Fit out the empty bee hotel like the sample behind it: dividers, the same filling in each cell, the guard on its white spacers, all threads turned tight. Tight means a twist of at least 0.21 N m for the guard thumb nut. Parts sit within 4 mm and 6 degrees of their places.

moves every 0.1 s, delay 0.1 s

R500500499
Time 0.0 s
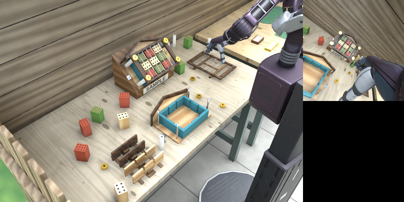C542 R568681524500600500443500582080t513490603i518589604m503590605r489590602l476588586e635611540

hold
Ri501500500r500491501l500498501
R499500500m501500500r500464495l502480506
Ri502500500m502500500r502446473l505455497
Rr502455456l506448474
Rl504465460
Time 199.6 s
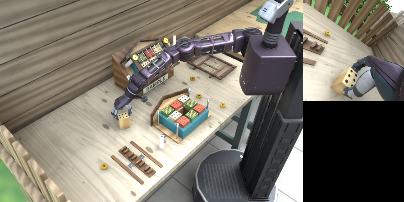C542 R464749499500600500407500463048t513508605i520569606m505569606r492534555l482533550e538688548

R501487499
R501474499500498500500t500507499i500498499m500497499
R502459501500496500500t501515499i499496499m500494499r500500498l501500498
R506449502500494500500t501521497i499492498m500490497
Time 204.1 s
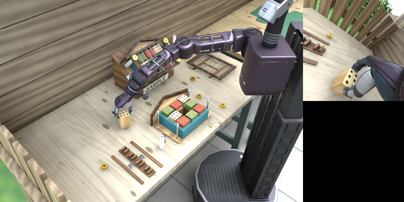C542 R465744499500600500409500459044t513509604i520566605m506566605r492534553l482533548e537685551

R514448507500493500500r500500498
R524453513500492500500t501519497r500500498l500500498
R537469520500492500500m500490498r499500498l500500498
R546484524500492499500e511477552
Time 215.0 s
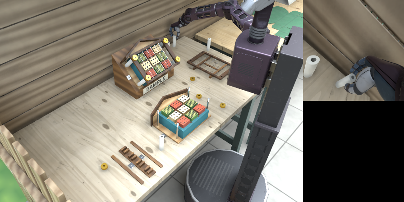C542 R535747682500600500428499569028t513518605i520559606m505559605r492534556l482533550e607680635

Rt499504500i500494500m500495500
Rt500505500i500493500m500495500
Rt500505500i500493500m500495500
Rt500505500m500495500
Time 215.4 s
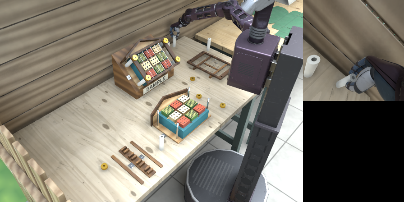C542 R535748682499600500428499569019t512522605i520553606m505554605r492534556l482533550e607680635

R501497499t500500499i500499499m500494500
R501490498500498500500t501506499i499495499m500498499
R501481496500494500500t501511497i499494498m500497498r500500498l501500498
R503475488500488500500t501513497
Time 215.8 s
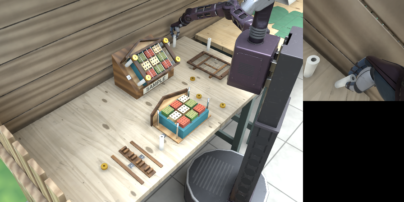C542 R535746682499600500427499569015t512522605i520550606m505550606r492534556l482533550e608679635

R507475478500483500500t501511497i499494498r500500497
R511478465500480500500m500496498l501500498
R513482454500479500500t501511497i499493497m499495497r500500498
R515486448500479499500t501512496i498492497m499494497r500500498l500500498
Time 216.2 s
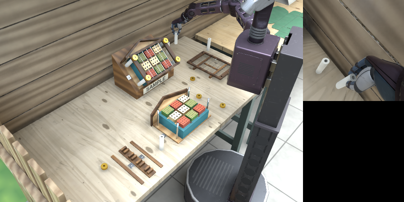C542 R537738677499600501417499555013t512524605i520550606m505551606r492534553l482533548e617676636

R515488447500479499500t501513496r500500498l500500498
R514488447499478500500m500495498r500500498l500500498
R513489448499478500500r500500498l500500498e524497497
R512489449499478500500r500500498
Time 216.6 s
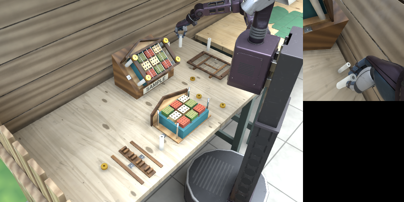C542 R543732655500600501403499526013t512524604i520549606m505550605r492534551l482533546e630675636

R510490451499479499500
R509490453499479499500r500501498l500501499
R509490454499479499500
R508490454499478500500
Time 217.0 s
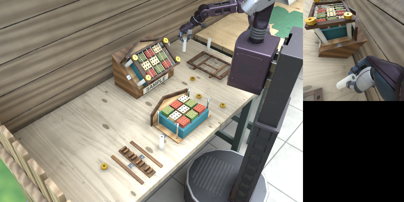C542 R547728636500600501400500497013t512524604i520549606m505550605r492534549l482533544e636674635

R506491455500478500500
R505491456500478500500r500501499l500501499
R504492458499479499500
R503491459499479499500
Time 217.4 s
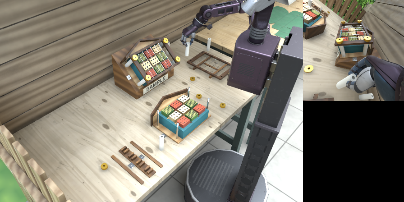C542 R550724619499600501405500468013t512524604i520549606m505550605r492535548l482534544e637674635

R503492458499478499500e489493502
R502491458500478500500e486492502
R501491457500479500500e480491501
R500491456499480500500e478491501
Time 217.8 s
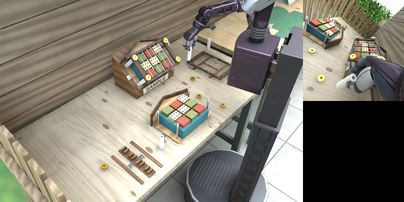C542 R551721603500600501419500442013t512524604i520549606m505550605r492535547l482535543e632671636

R499491455499479499500
R498490454500479500500
R498490452500479500500
R497490450500479500500
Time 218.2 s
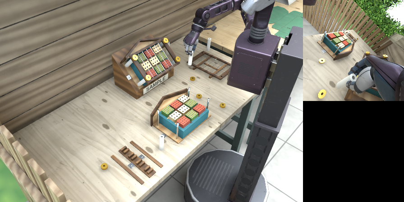C542 R551717585500600501439500421013t512524604i520549606m505550605r492535547l482535543e621667636

R496490450499479499500
R495489449499479500500e453487488
R495489447500479500500
R494490446500479500500
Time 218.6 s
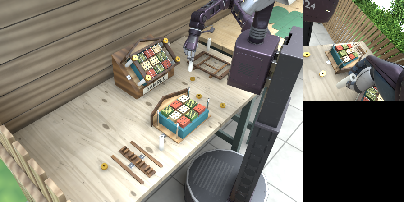C542 R550713566500600500464500407013t512524604i520549606m505550605r492535547l482535543e604663633

R494491447499480500500
R494497453499480500500
R496506462500482500500e461503477
R497515476500488500500e474507484
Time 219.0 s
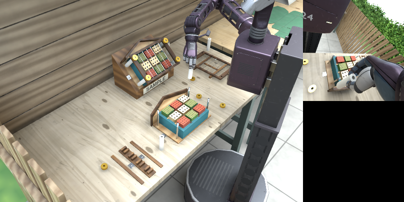C542 R547710546500600501491501400013t512524604i520549606m505550605r492535547l482535543e583660624

R499519489e487509492
R500514496e496507499
R501506499
hold
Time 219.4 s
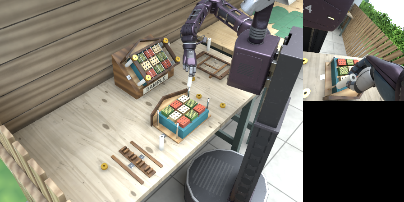C542 R547716540500600501502501400013t512524604i520549606m505550605r492535547l482535543e576663619

hold
hold
Ri499493498r499501500l501499501
hold
hold
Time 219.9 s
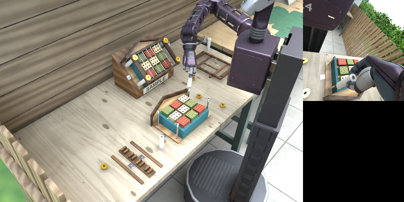C542 R547717540500600500502500400013t512524604i520549606m505550605r492535547l482535543e576663619

Rl501499501
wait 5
R500501498499500499500
R499503498497500496500
R498504498497500496500
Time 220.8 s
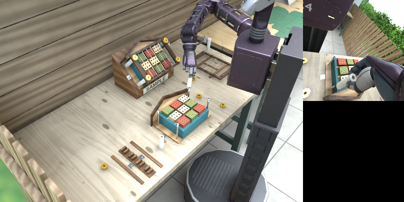C542 R547717540500600500502500400013t512524604i520549606m505551605r491536547l482533544e576663619

R498503499498500497500
R500502499
R501502499
R500502499
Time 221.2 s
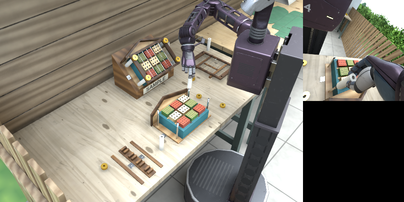C542 R546718539505600497502497400013t512524604i520549606m505551605r491536547l482533544e576666620

R500503498
R500503498
R500505498
R500505499
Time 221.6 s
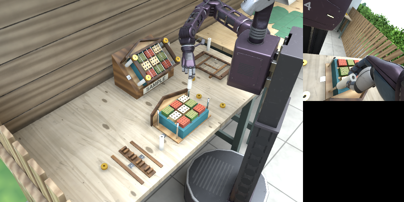C542 R546719539505600497502497400013t512524604i520549606m505551605r491536547l482533544e575667620

hold
hold
hold
R500513498
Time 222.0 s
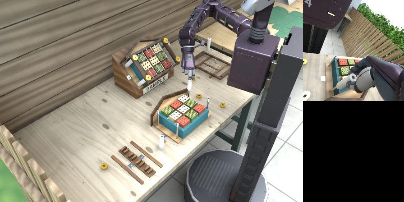C542 R546721540505600497502497400013t512524604i520549606m505551605r491536547l482533544e575668620

R500526498
R500536499e496517499
R500539499
R500538499
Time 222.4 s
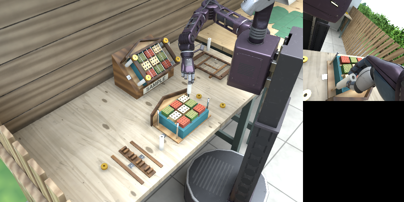C542 R546729539505600497502497400013t512525604i520549606m505551605r491536547l482533544e574672619

R500534499
R500526499
R500518499
hold
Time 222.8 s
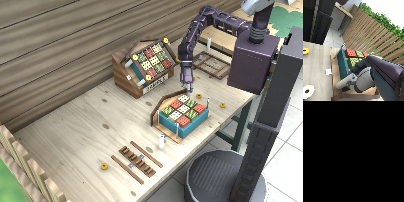C542 R546743539505600497502497400013t512525604i520549606m505551605r491536547l482533544e573681618

R500503499
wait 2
R500501498t501506498i499496499m500497499l500499501
Rt500499500i500499500m500499500l500500501
Rt500498500i500502500m500502500l500501500
R500497499t500496500i500505500m500505500l500501500
